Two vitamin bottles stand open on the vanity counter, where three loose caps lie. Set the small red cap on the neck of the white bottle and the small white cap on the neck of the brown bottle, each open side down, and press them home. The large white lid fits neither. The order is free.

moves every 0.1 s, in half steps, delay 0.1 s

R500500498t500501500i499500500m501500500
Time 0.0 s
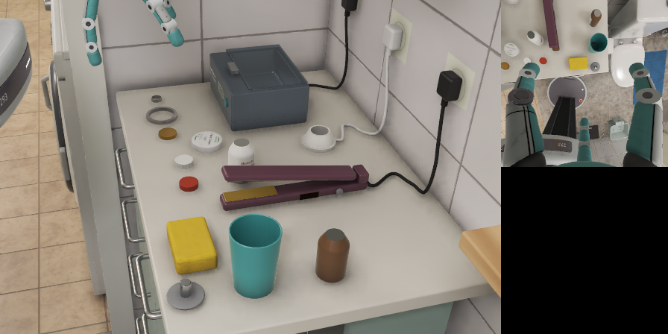C535 R468579434536593495469506405119t500431623i559534623m441534623e401494443

R500512504500494500500t500512500i490494500m510494500
R502530514498486498500
R501550526496476500500t500511499i491495499m509495499
R502564534494468505500t500507499i491495499m509495499
R502572538493464507500t500506500i490494500m510494500
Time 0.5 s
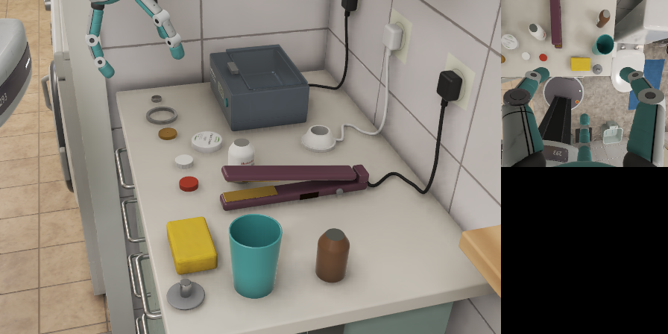C535 R468587438536593497482504402098t500444623i548528623m452528623e405494443

R502574540493464509500t500505500i490494500m510494500
R502572540495466513500t500505500i489494500m511494500
R502572540495466513500t500506500i490494500m510494500
R501570542495464513500t500508500i491495500m509495500
R499570542495464513500t500509500i496498500m504498500
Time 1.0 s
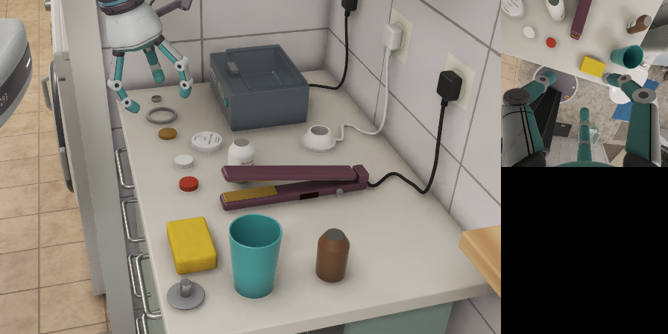C535 R468606449527596501515497401070t500453623i534519623m466519623e425499445

R499572542495464509500t500509500i497498500m503498500
R501574542494464505500t500502500i499500500m501500500
R499574542496464500500t500502500i493496499m507496499
R499574542497464494500t500505500i499499500m501499500
R496572541498466486500t500504499i496498499m504498499
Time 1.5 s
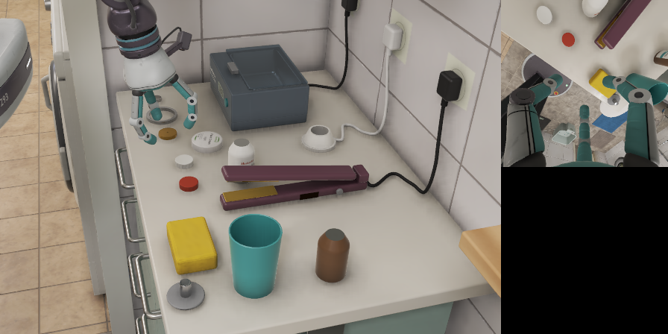C535 R468626460520598504548494412056t500461623i528516623m472516623e445513454

R496568537500468482500t500508499i493496498m507496498
R496562533501470476500t500502500i502501500m498501500
R495556531505474471500
R495548527507478469500
R496544523507480469500
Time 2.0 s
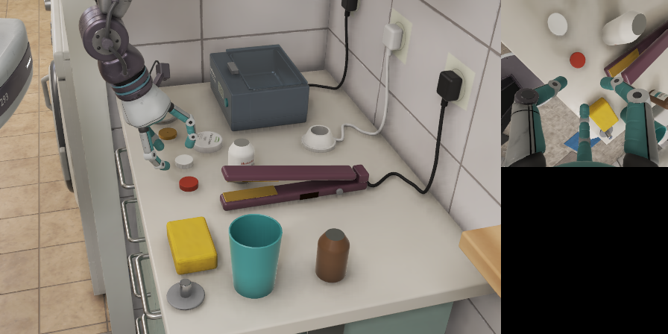C535 R468645470540591514568481429052t500467623i528516623m472516623e461538467

R496536517505484471500
R497526512506488477500
R497514506504494485500
hold
R500500498
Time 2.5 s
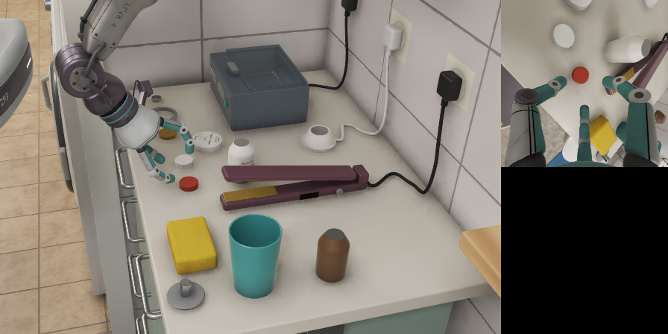C535 R468650473553582521571472435054t500467623i529517623m471517623e464553471

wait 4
R500498496500500498500
hold
R500500496
hold
hold
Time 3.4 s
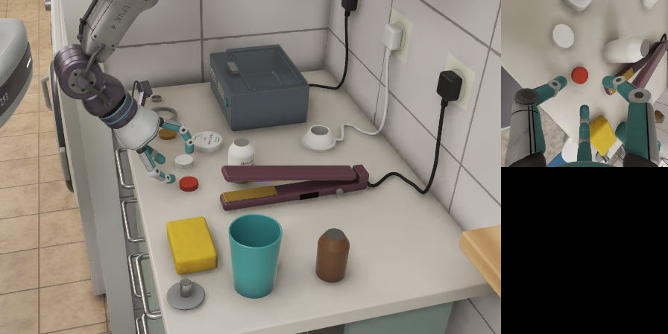C535 R468650473553582521570471435054t500467623i529517623m471517623e464554471

R512510503505500489500
R525522507508500481500
R531530509510500479500
R529532507508500479500
R521530504506500485500
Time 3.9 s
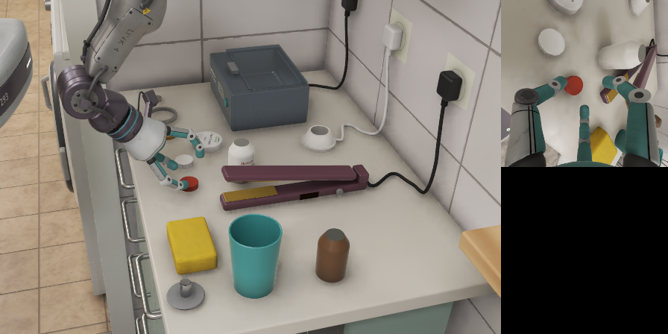C535 R475656476565572526566465433054t500467623i529517623m471517623e466567471

R510526501
R504518500502500498500
R502512498
R502508498
Rt500497501
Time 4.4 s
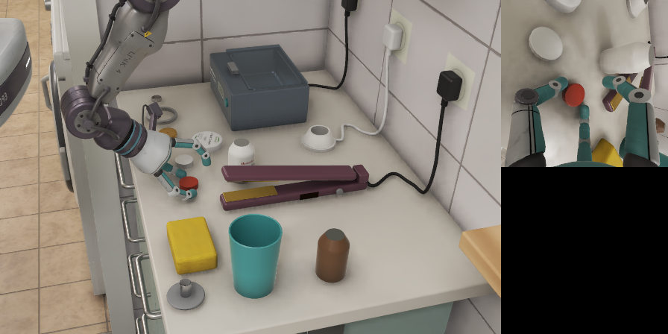C535 R476660477567569527564464433052t500468622i529517623m471517622e465572471

hold
Rm499501501
Rt500503501i495497500m504498501
Rt500501501i499499500m501499500
Rt500504500i494496499m506497499
Rt500508498i489494497m511494497
R504504496t500509498i488493497m512493497
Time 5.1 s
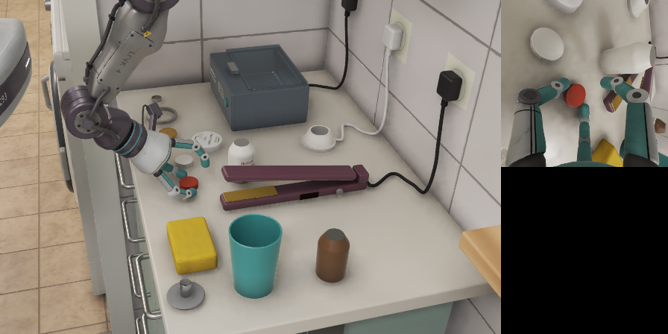C535 R476660477567569527565464433046t500471622i526515623m474515622e465572472

R505486493t500508498i490494497m510494497
R506464495t500507498i493496498m509495497
R512448499t500508498
R516444502m509495497
R512464501t500507499i500500501m508496498
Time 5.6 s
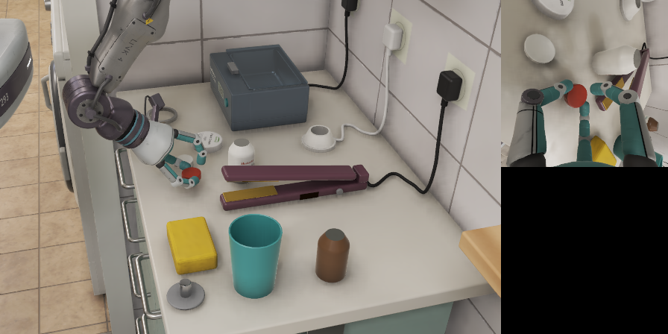C535 R478654477567570527565464433029t500476622i513508619m479512621e466565471

Rt500504499i504503502m504497499
Rt500502500i506503503m503498500
Ri505503502
R502496498
R510480499t500505499i499500500m505497499
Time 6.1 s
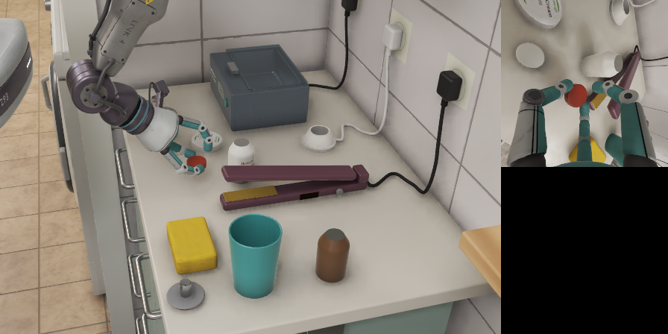C535 R479650477567570527565464433033t500475623i517510622m478513623e465559471

R520462502500502500500
R528450503
R531444505
R527450505
R520464502
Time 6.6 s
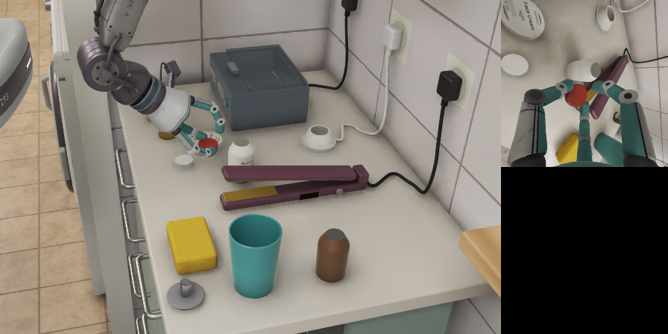C535 R486639479567570526564464432032t500476623i517510622m478513623e462543469

R512480499
Rt500503499m506497498
R500498498
hold
R502500498
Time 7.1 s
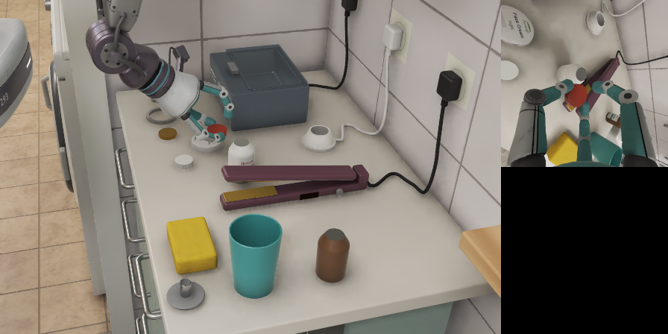C535 R488635479567570526564464432032t500476623i516509622m478513623e461539468

R519502506
R538506512
R544510515
R540516516
R525518509t500504499m506497498
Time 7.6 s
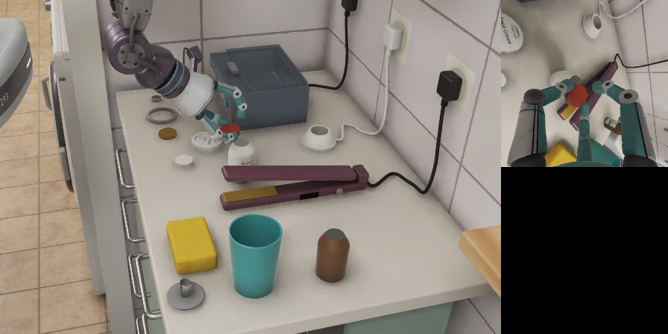C535 R495637482567570526564464432032t500476623i516509622m478513623e461540468

R510520503m506497498
R502518498m506497498
R500514496m506497498
R500508496
hold
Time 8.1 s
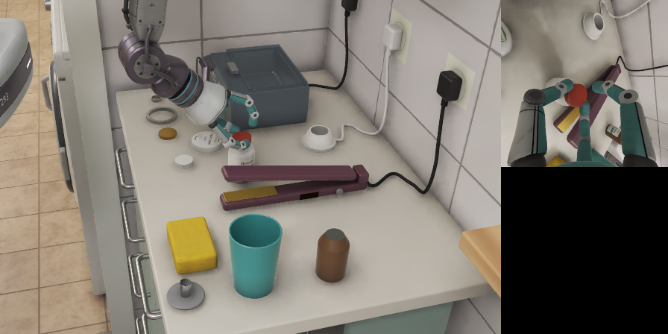C535 R498642484567570526564464432032t500476623i516509622m478512623e463545469

hold
Ri499500500m505498499
Rt500501500m502499500
Rt500499500i501501500m499501500
Rt500496500i503502500m497502500
Rt500495500i505503500m496503500
Rt500490500i511506501m491505500
Rt500493500i510506501m494503500
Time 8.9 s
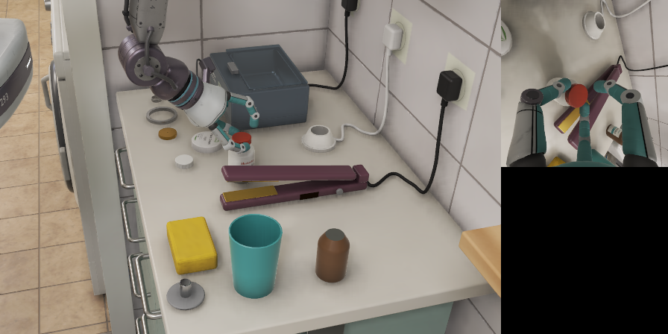C535 R498642484567570526564464432040t500472623i519511622m475514623e463545469

Rt500496500i508505501
hold
hold
R498498496500498498500
R496490496489490495500
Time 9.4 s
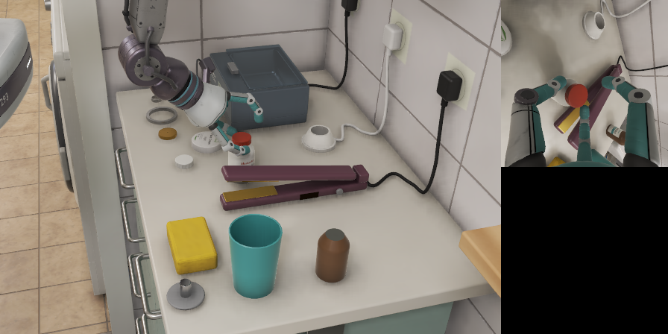C535 R498642484567569526564463433054t500466623i529516623m470517623e463546469

R492482499481478492500
R490482503477474490500
R489484507477472490500
R486492516479472490500
R482500522479470492500
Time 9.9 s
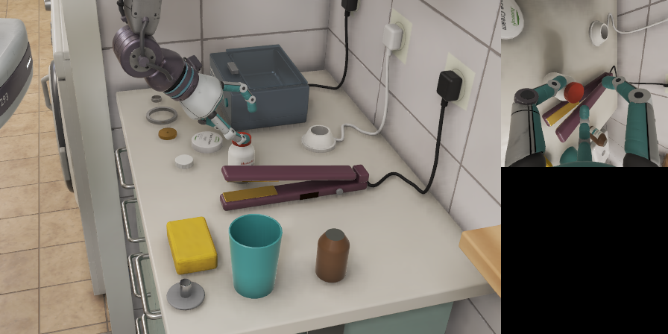C535 R496639486567569528573447458054t500466623i529517623m470517623e461542471

R482506522479470492500
R486510518481472490500
R489514509485480492500
R494518501489488495500
R496516498496494498500
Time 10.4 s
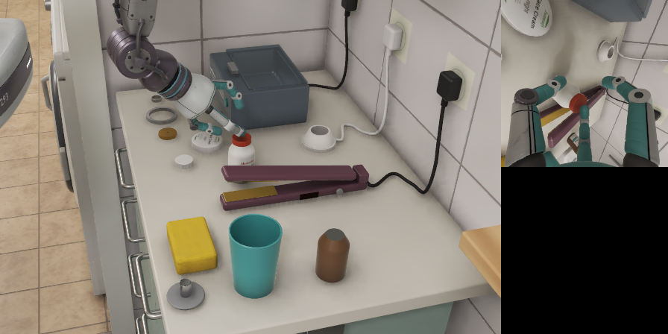C535 R493642490565569531576437483054t500466623i529517623m470517623e461545474

R496514500
R496516502500498502500m500500501
R494520505
hold
Rm501500502
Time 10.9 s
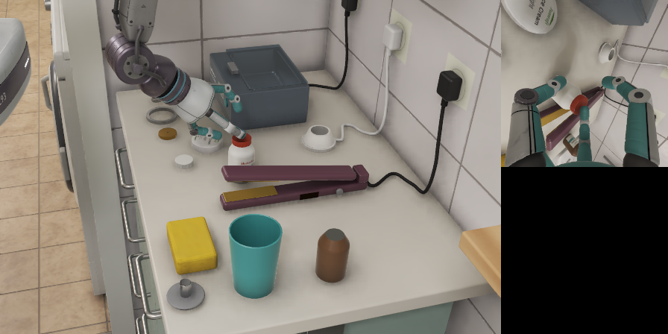C535 R492642490566568532574434486054t500466623i529517623m470517622e461547474

Rm501500503
R495518507
hold
R495512507m499501503
R496506504505504508500m498501503
R498492502507508507500m498501503
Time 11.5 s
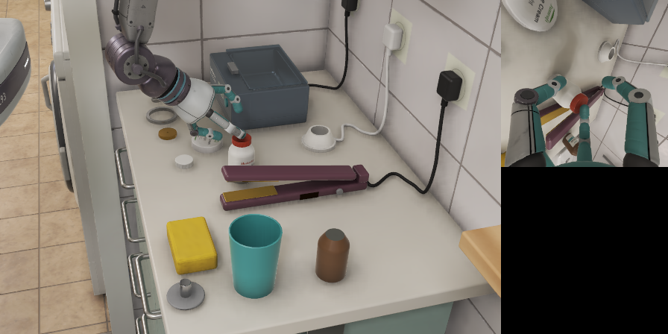C535 R493642490566568531574434487053t500466623i529517623m472516622e461547474

R500482502511512509500m497502503
R506478495517520508500m498501501
R508482485521526510500m500500499
R512490477521530510500m501500498
R515498472521530510500
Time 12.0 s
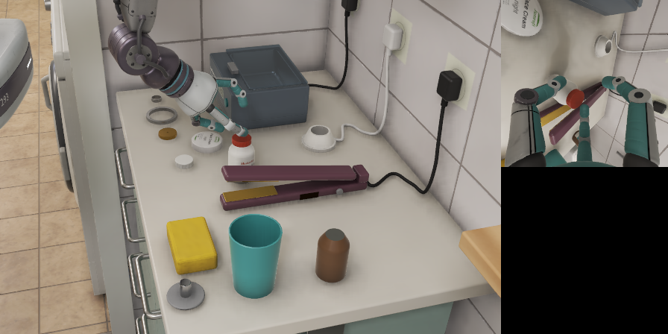C535 R494639488566570529575443466054t500466623i529517623m470517625e460542472

R515506476523530510500
R512512483523528510500
R511518489523528510500
R509520493523526508500
R506512495515516504500
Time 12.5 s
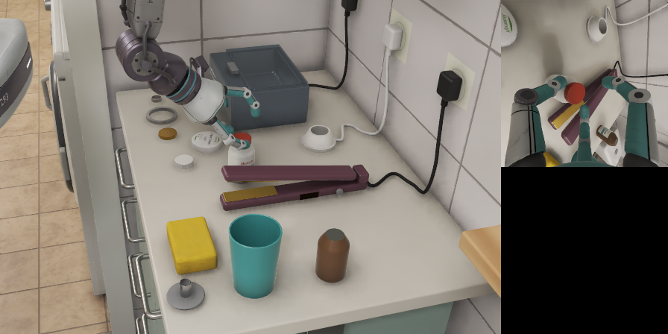C535 R498642484567570526566460436054t500466623i529517623m471517623e463545469

hold
hold
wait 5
Rt500512500i491495501m510494500
Rt500503500i496498500m505497499
Rt500503500m504498500
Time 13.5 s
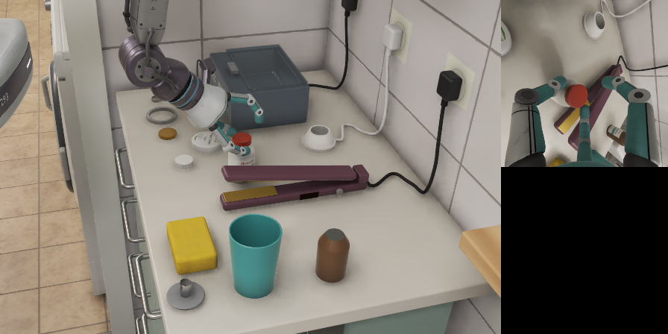C535 R498643484567570526564464432051t500468623i528516623m472516623e463546469

Rt500505500i495497500m505497500
Rt500505500i496498500m504498500
Rt500505500m504498500
R498498496t500502499i498499499m503498499
Rt500505498i494497498m508495497
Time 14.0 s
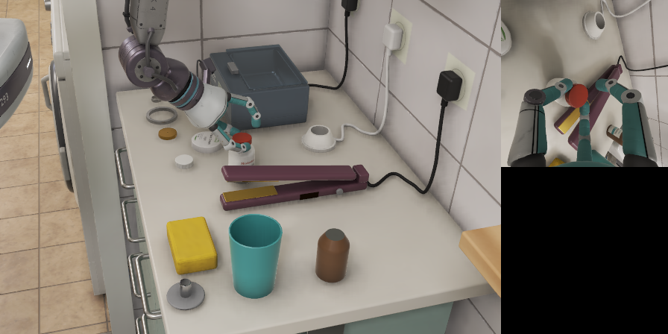C535 R498643484567570526564464432036t500475624i521512623m478513624e463546469

Rt500509497i490494496m512493495
Rt500509497i491495496m512493495
R500496498t500511497i493496497m513493495
R500492498
R498492496
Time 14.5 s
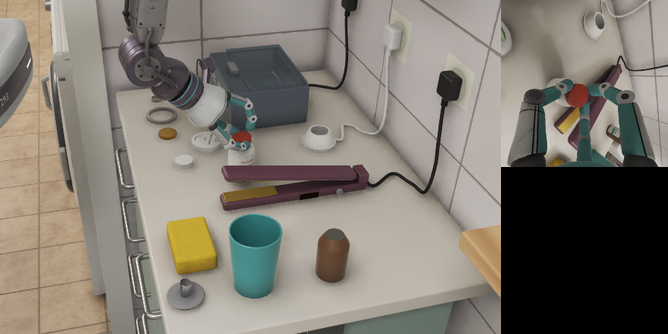C535 R498642484567569526564464432027t500476623i511506619m480512623e463546469

hold
hold
Rt500509497i502501501m511494496
Rt500508497m510494496
Ri503502501
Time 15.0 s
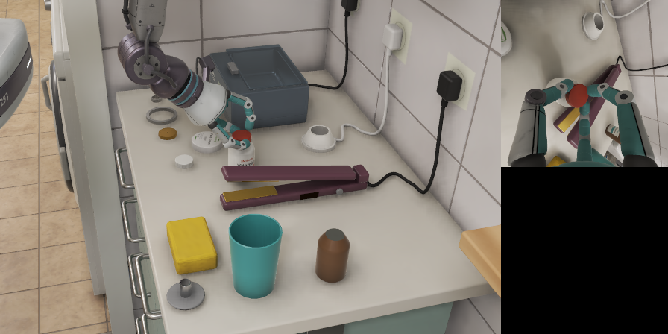C535 R498642484567570526564464432027t500476623i511506619m479512623e463545469

Rt500507497i502501501m509495496
R500504498t500508497m510494496
R500508498t500509497i499499500m512493496
R500508496t500510496i497499499m512493495
R500504496
hold
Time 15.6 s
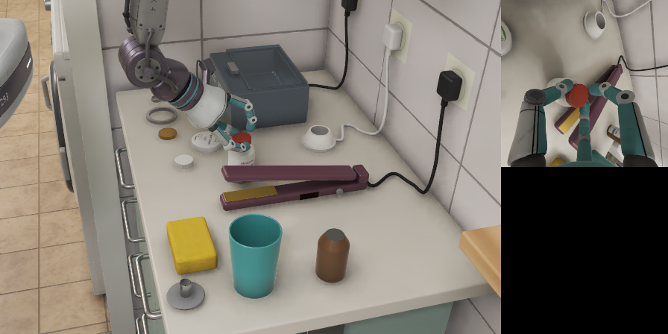C535 R498643484567570526564464432027t500476623i511507620m479512623e463546469

Rt500510497
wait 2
Rt500505499m506496498
Rt500500499m501500500
Rt500498500i502501500m498501500
Rt500496500i504502501m497502500
Rt500490500i514508502m491505500
Rt500488500i515509503m490506500
Rt500494500i514508503m494504500
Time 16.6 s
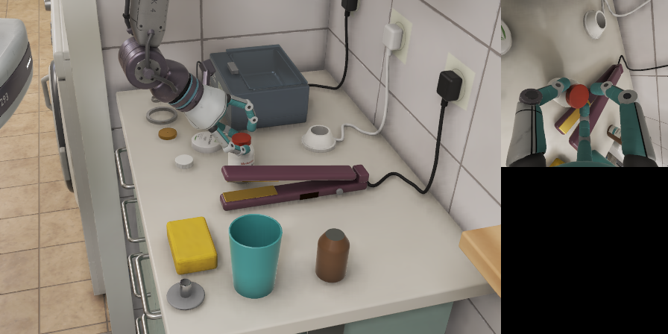C535 R498643484567570526564464432040t500469623i517510620m474515623e463547469

Rt500499500i509505502m498501500
Rt500502500
Ri503502501
hold
hold
R488480499500498500500
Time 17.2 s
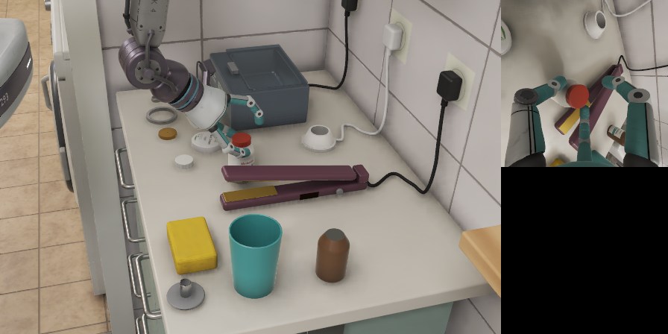C535 R498643484567570526564464432055t500466623i529517623m470517623e463547469

R474462501500496500500
R456452503500494500500
R438456507500492502500
R423474511498488504500
R417498511497484506500
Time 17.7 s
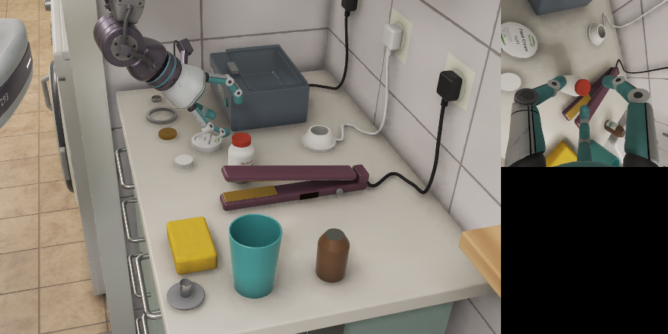C535 R485634486564571530569465437055t500466623i529517623m470517623e458537472

R421528513497484506500
R431552510498486504500
R445566508502488500500
R456568505504490496500
R470556501507494491500
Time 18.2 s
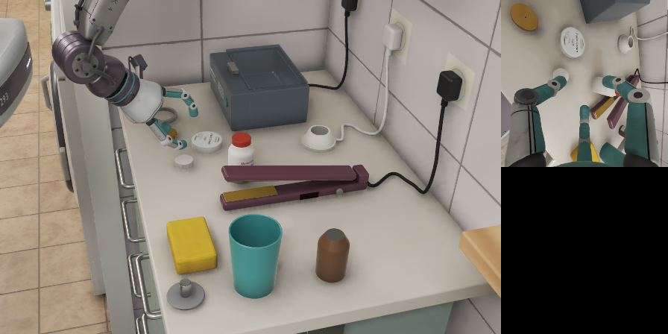C535 R469645489559572536576465445055t500466623i529517623m470517623e459550481

R480538500509496489500
R490520497
R496506496
hold
hold
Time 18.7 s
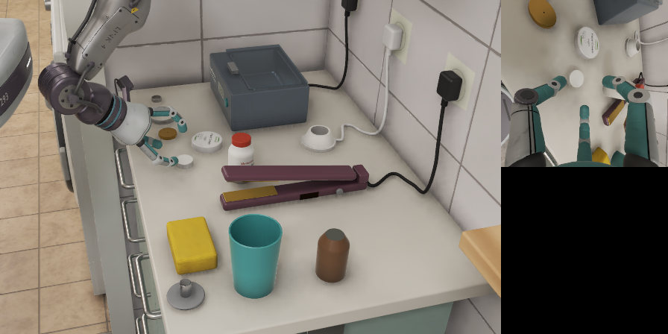C535 R465652489562567540575463446055t500466623i529517623m470517623e459568484

R519510510
R534522520
R534530520
R524534514
R513528507
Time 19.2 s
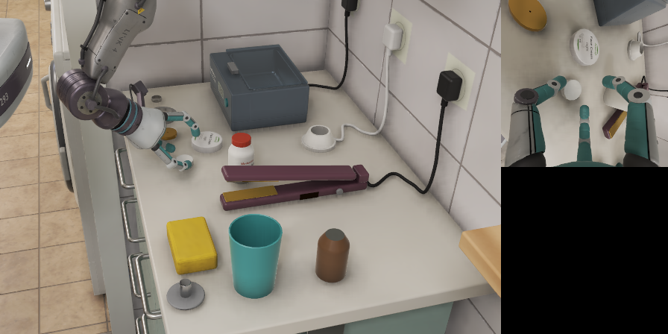C535 R471657493562567540576463446055t500466623i529517623m470517623e459568484

R506518501
R502508498
hold
Rt500498501
hold
Rt500504501i495497500m505497500
Rt500502500i498499499m502499500
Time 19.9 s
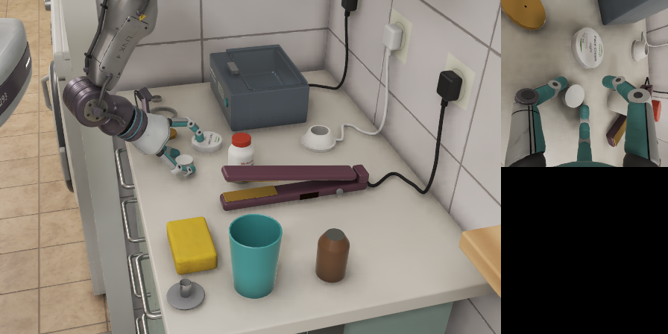C535 R472660494562567541576463446053t500468623i529517623m471517623e459570484

Rt500504499i493496498m506496499
Rt500508498i488493496m511494497
R503500494t500509498i488493496m512493496
R503484494500500498500t500508499i490494497m510494497
R505464491t500508499i494496499
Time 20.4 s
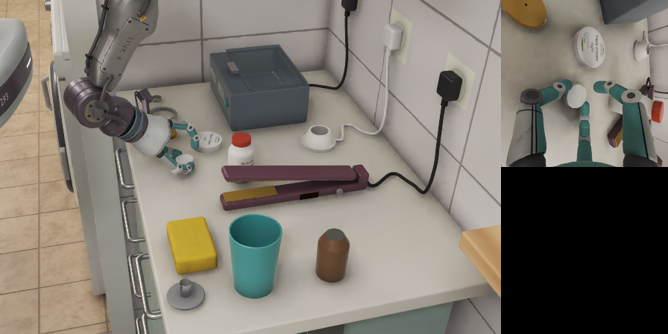C535 R473659494562567541576463446031t500475622i515509619m479512621e459570484

R509448487500504500500t500508498m509495497
R512444483500506500500t500507498i499500501m507496498
R508464485t500504499i504502502m504497499
Rt500503499i505503502m503498500
hold
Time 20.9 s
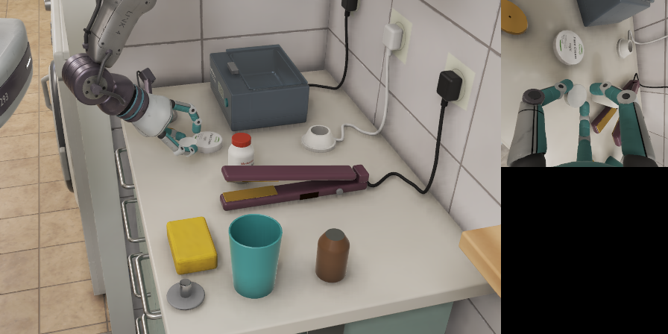C535 R474649492563567538574463444031t500475622i515509621m478513622e460560482

hold
hold
hold
R502500498
hold
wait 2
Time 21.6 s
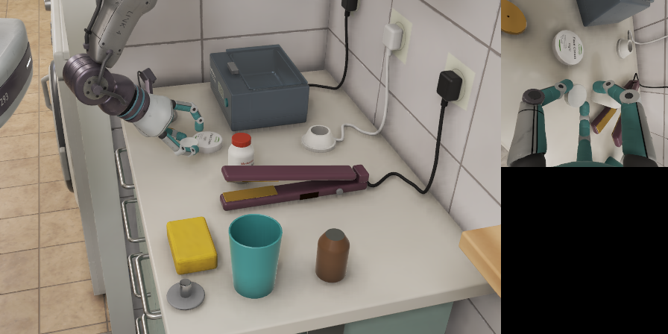C535 R475650492563567538574463444033t500475622i517510621m478513623e460560482

R510480481500506500500
R522458463500512500500
R535446448500518500500
R543444435500524500500
R550448426500526500500
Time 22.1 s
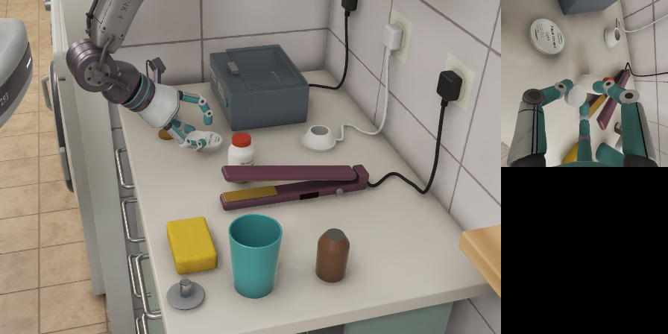C535 R480641484567567532568463436033t500475622i517510621m478513623e461551476

R554458422500528498500
R557472417500528498500m505498498
R559484413500528500500m505498498
R559492411500528500500i499500500m506498498
R557496411500526500500t500504499i498499499m507497498
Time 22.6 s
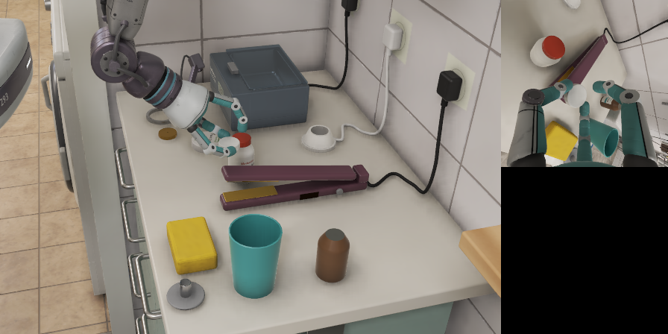C535 R497633461573567512547463420033t500475622i517510621m478512622e464538455

R557500411500524500500t500505499i497498499m508497498
R557500411500524500500t500506498i496498498m509496497
R557502411500522500500t500508498i496498499m510496497
R557504413500520498500t500509497i496498498m511495496
R553504416500520498500m510495496
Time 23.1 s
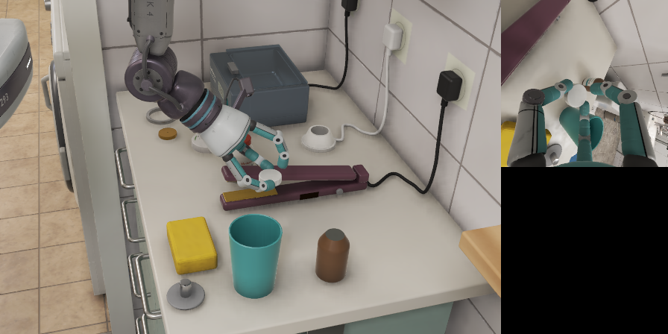C535 R511634441574567498531463412029t500475623i513508620m479512622e465538443

R550506420500518500500t500508497m511495496
R539504435500514500500m511495496
R527504453500508500500m511495496
R513502472500504500500t500506498i502501501m509496497
Rt500503499i505503503m505499499
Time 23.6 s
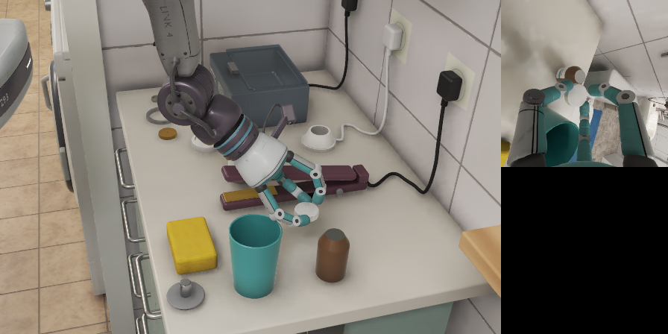C535 R522635425573567489520463409028t500476622i511506619m479512622e465542433

R498498496500500498500t500502499i506504503m504499499
Rm504499499
R498498498500500500500m504499499
Rm504499499
Rm504499499
Rm504499499
Rm504499499
R496500500m504499499
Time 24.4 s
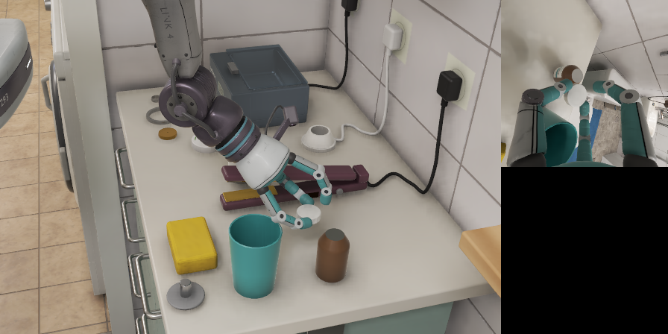C535 R522635424573567488519463409033t500475622i517510621m479512623e465542433

Rm504499499
R496498500m504499499
Rm504499499
Rm504499499
Rm504499499
R510500497m504499499
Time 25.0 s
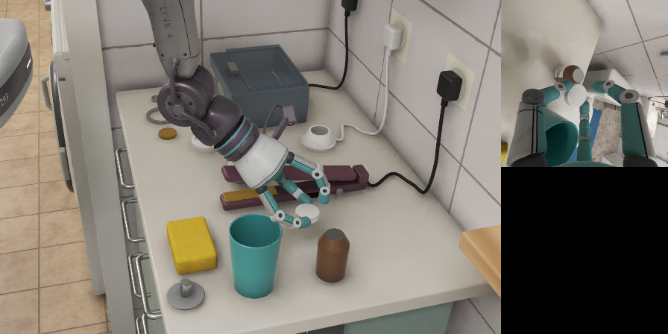C535 R522635424573567488520463409033t500475622i517510621m479512623e465542433

R528504497m504499498
R540510496m505499498
R542516497500498500500m505499499
R532518498m504499499
R516518498m504499499
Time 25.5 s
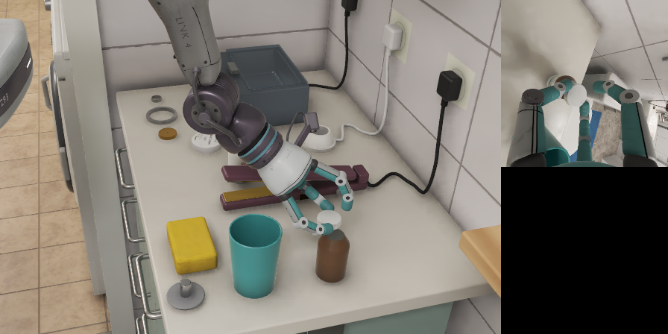C535 R531638424573567489520463409033t500475622i517510621m479512623e467546433

R502516498m505499499
R498514498m505499499
R498510498m505499499
R498504498m505499499
Rm504499499
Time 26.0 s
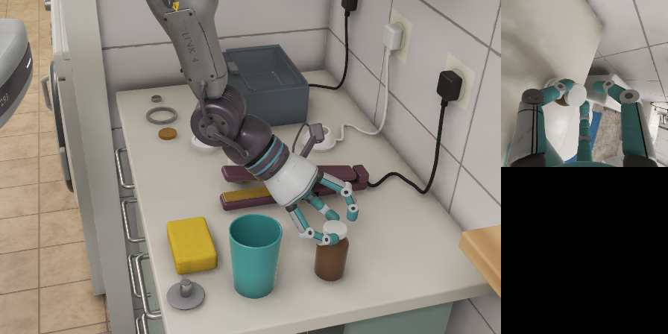C535 R532642424573567489520463409033t500475622i517510621m479512623e468551433

R498500498m504499499
Rm505499499
Rt500502500m502500500
Rt500499500m501500500
Rt500498500i502501500m498501500
Rt500496500i504502500m496502500
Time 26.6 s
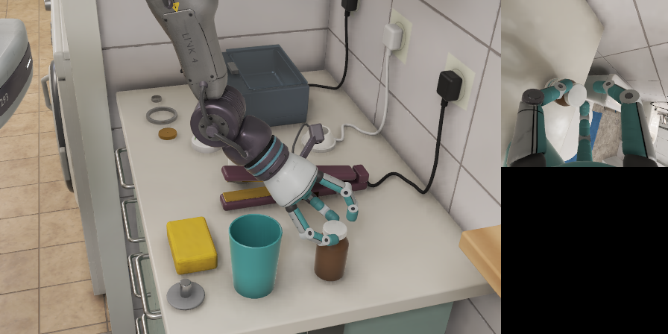C535 R532642424573567489520463409034t500474623i517510621m478513623e468551433

Rt500492500i509505501m493504500
Rt500491500i509505501
Rt500495500i508505501
Ri505503501
R496494498494494501500t500501501
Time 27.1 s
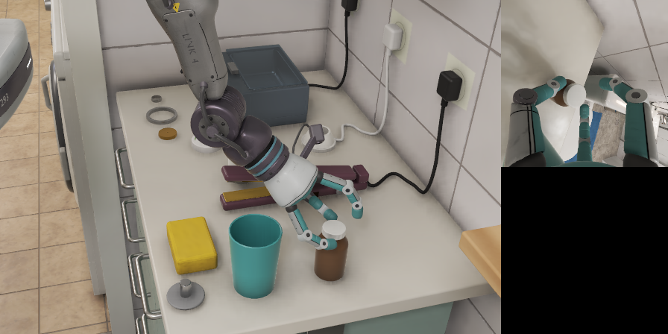C535 R532642424573567489520463409052t500465623i526515622m472516623e468551433

R494486501484484502500
R492482505476476503500
R493482511474474503500
R494488517476474503500
R497494526476474503500
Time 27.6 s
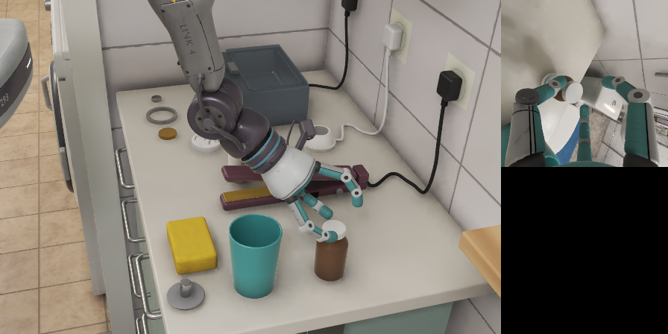C535 R531639425573567489534450420054t500466623i529517623m471517623e467548434

R499502530476472503500
R497508526476474503500
R496512519480478502500
R495516509486484502500
R496518502492490501500
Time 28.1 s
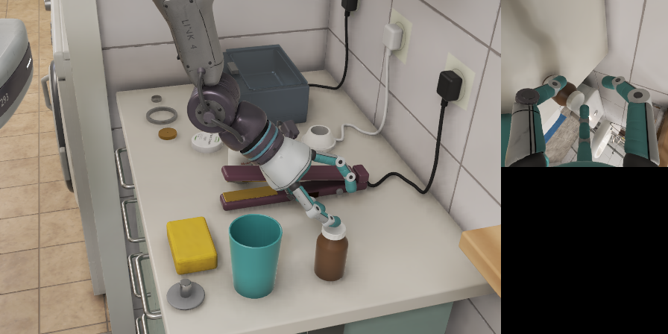C535 R531640432574567493552436443054t500466623i529517623m471517623e468549437

R498516502
R498516504
R499520506
R499522506m500500501
R499522506502500504500
